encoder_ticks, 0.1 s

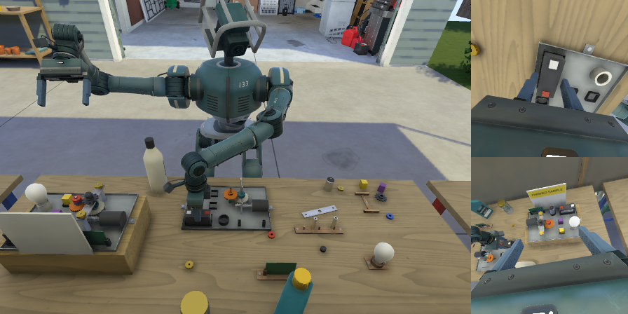R joints 115 86 -66 100 -87 92 -169, 426 -467 408, 72 7 -69, 10 -100 0, 110. L joints 91 -12 -101 46 -81 83 -33, 530 -90 57, 0 0 -100, -100 -1 0, 46. Torso joints 324. Base. Camera 1108 22 743, -79 1 -61, 0 100 2
3358,3022,1302,3189,1058,3097,123,110,3083,1916,898,2566,1125,2988,1671,46,324,0,0,2048

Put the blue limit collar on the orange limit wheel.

3358,3022,1302,3189,1057,3098,124,110,3131,1970,920,2638,1142,3021,1688,41,324,0,0,2048
